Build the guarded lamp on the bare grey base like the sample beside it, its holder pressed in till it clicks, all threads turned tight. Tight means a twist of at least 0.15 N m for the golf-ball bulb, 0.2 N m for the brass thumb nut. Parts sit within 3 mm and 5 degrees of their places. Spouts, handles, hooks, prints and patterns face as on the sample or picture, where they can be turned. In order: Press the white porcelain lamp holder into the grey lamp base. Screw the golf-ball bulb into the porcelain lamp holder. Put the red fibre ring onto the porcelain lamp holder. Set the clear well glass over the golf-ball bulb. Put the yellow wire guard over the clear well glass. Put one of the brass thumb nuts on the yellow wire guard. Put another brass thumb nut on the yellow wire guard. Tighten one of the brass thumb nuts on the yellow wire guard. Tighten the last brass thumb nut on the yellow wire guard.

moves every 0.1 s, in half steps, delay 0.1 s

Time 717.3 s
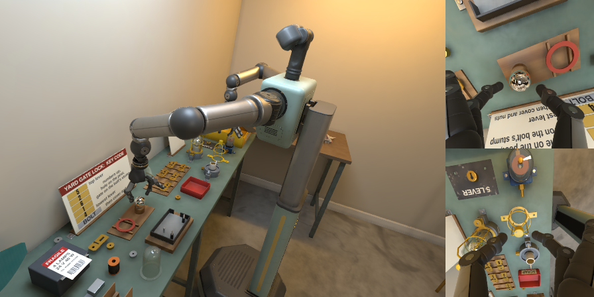C527 R529660614500600500592500462042t500469645i523603629m500529646r477603629e575571667 L442685471500600500435500424057t500538645i523398629m500464647r477398629e487575425

L502514502e493502509
Le497502505
L504500499
L504498499
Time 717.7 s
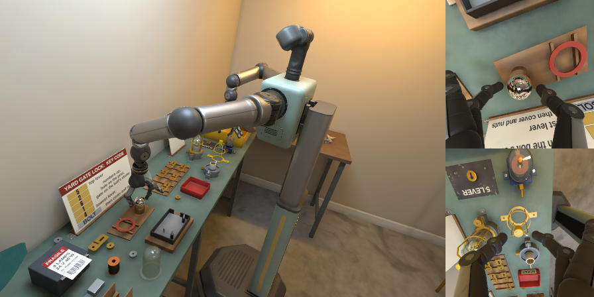C527 R529660614500600500592500462042t500469645i523603629m500529646r477603629e575571667 L442689471500600500435500424057t500538645i523398629m500464647r477398629e486576427

hold
Lt500498500m500502500
Lt500495500m500505500
Lt500491500m500509500
Lt500489500m500511500
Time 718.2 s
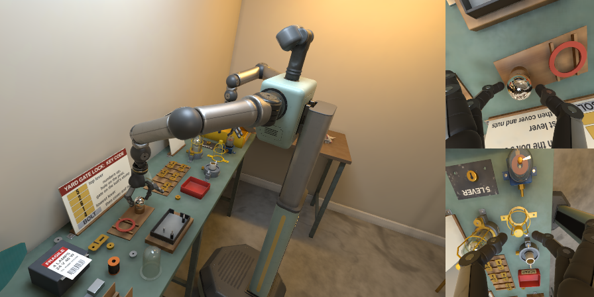C527 R529660614500600500592500462042t500469645i523603629m500529646r477603629e575571667 L442689471500600500435500424052t500536645i523398629m500466647r477398629e486576427

Lt500498499m500504499
Lt500494499i500502501m500508498r500502502
Lt500492498i500505504m500513496r500505504
Lt500491498i500506505r500506505
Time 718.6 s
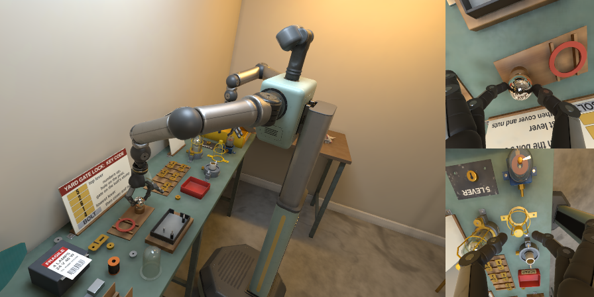C527 R529660614500600500592500462042t500469645i523603629m500529646r477603629e575571667 L442689471500600500435500424041t500531645i523399631m500472646r477399630e486576427

Lt500490498i500506505m500513497r500506505
L502490502i500506505r500506505
L502480502i500507505r500507505
L502462502i500507505r500507504
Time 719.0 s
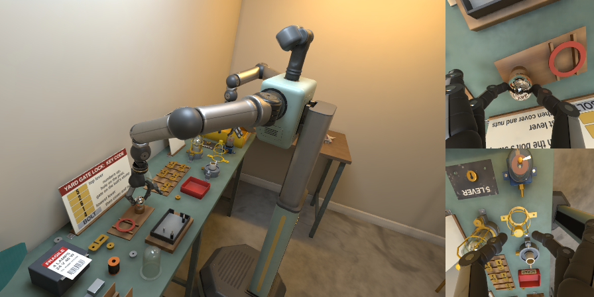C527 R529660614500600500592500462042t500469645i523603629m500529646r477603629e575571667 L442688471500600500435500424039t500530645i523406636m500473646r477406636e486576427

L507444507i500506504r500507504
L525436528i500506503r500507504
L543438552i500504502r500507504
L556454570500500500500i500504502r500506503e488486516
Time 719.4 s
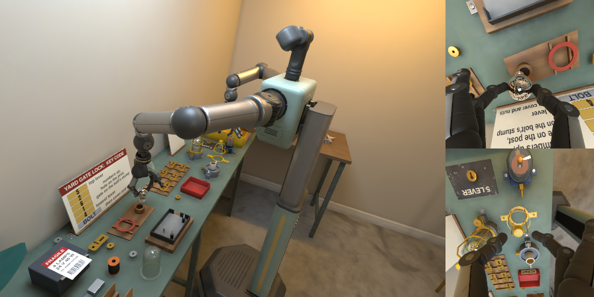C527 R529660613500600500592500462042t500469645i523603629m500529646r477603629e575571667 L445677475500600500435500424039t500530645i523414641m500473646r477414641e488574424

L566474580i500505503r500506503e478488526
L569486584r500505503e470490537
L571490584e465494546
L571492584e462490551
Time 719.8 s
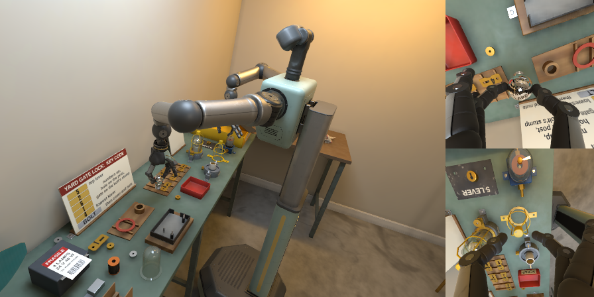C527 R529660614500600500592500462042t500469645i523603629m500529646r477603629e575571667 L459671492499600500435500424039t500530645i523419644m500473646r477421644e485571428

L571492584
L569492584
L571492584
L571492584e460494590
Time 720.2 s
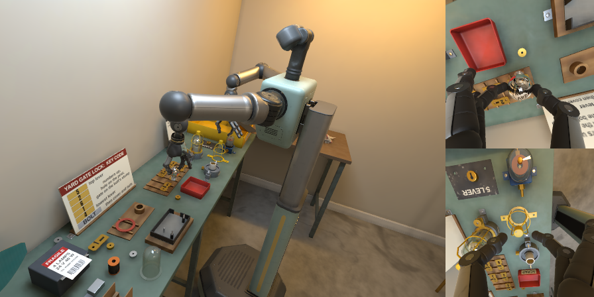C527 R529660614500600500592500462042t500469645i523603629m500529646r477603629e575571666 L474670510499600500435499424039t500530645i523420645m500473646r477422645e476570441

L568492582e465494593
L570492582e468496601
L570492582e476498609
L569490584e483494614
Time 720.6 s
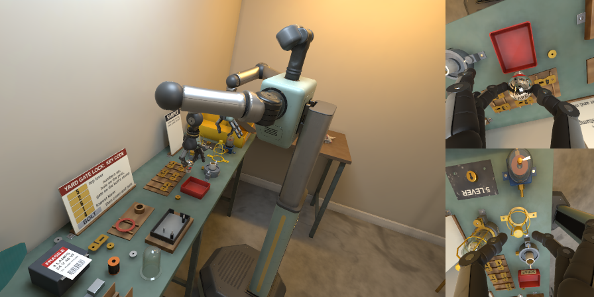C527 R529660614500600500592500462042t500469645i523603629m500529646r477603629e575571666 L489668528499600500435500424039t500530645i523420645m500473646r477422645e468569462

L570492582e491480619
L568490582502500500500e502472619
L570494580e512488618
L570494582
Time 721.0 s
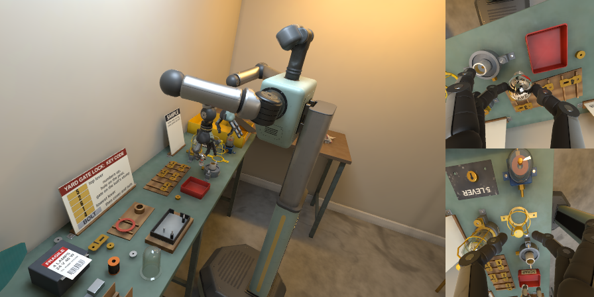C527 R529660614500600500592500462042t500469645i523603629m500529646r477603629e575571666 L503667547500600500435500424039t500530645i523420645m500473646r477422645e466565489

L566498578
L556506566
L543512550
L527516528
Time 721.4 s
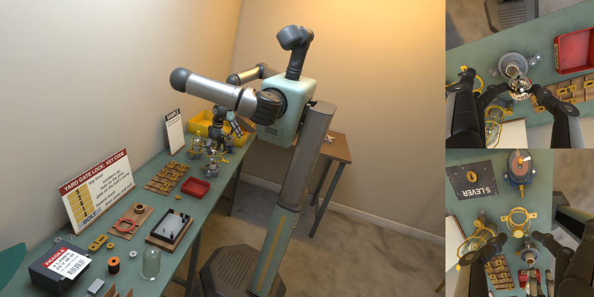C527 R529660614500600499592500462042t500469645i523603629m500529646r477603629e575571666 L516668563500600500435500424039t500530645i523420645m500473646r477422645e471567512

L512516510
L504508499
hold
hold
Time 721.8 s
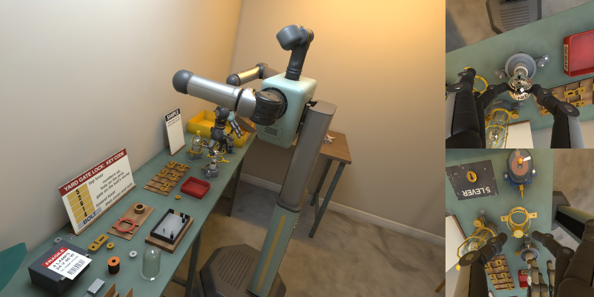C527 R529660614500600499592500462042t500469645i523603629m500529646r477603629e575571666 L519670566500600500435500424039t500530645i523420645m500473646r477422645e473570518

hold
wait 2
L499500496
L497500494
hold
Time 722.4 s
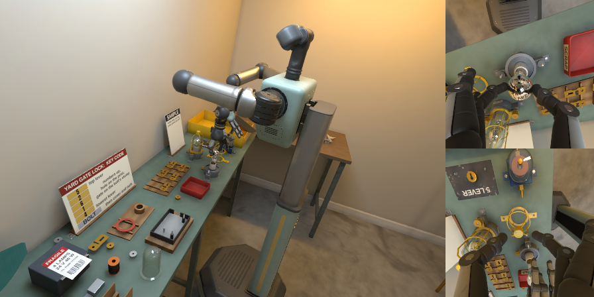C527 R529660614500600499592500462042t500469645i523603629m500529646r477603629e575571667 L519670566500600500435500424039t500530645i523420645m500473646r477422645e473570518

hold
hold
L502500498498500502500t500492498i500500499m500511498e503494508
L504500497493500505500t500493498m500509498e512484526
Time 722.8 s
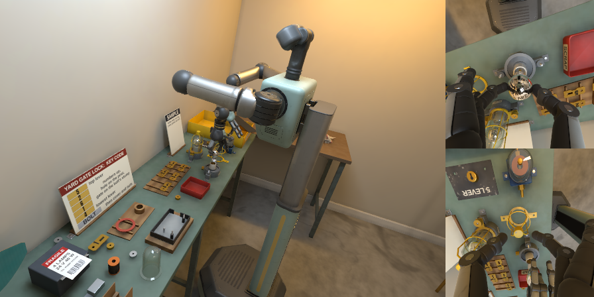C527 R529660614500600499592500462042t500469645i523603629m500529646r477603629e575571667 L518671566500600500435500424039t500530645i523420645m500473646r477422645e473570517

L504502499493500505500t500494498e520478535
L502506500496500503500i500501500m500508499r500499499
L502510498t500495499i500499500r500497498e506492509
L499510496500500500500i500498499m500507499r500496498
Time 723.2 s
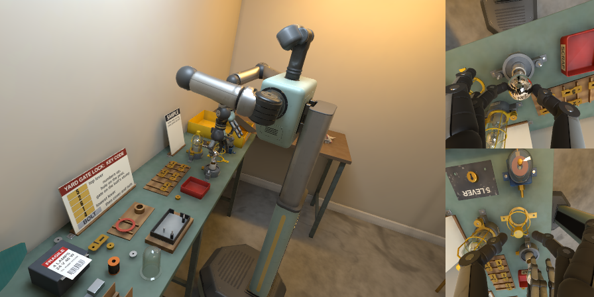C527 R530660614500600499592500462042t500469645i523603629m500529646r477603629e575571667 L519672566497600496435495424040t500530645i523421644m500472647r477422645e475566523

L499508496i500497499r500496498
L502508498i500497498r500496498
L502508498i500497498
L502510498r500497499
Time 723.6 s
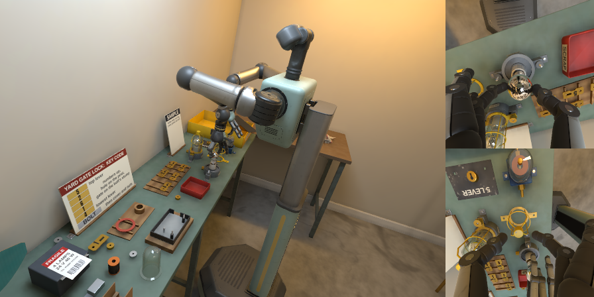C527 R529660614500600499592500462042t500469645i523603629m500529646r477603629e575571666 L519674566497600496435495424040t500530645i523417643m500472647r477417643e476567524

L502510498i500498499r500498499
L501508496i500498499r500498499
L501508496t500496499
L500508498
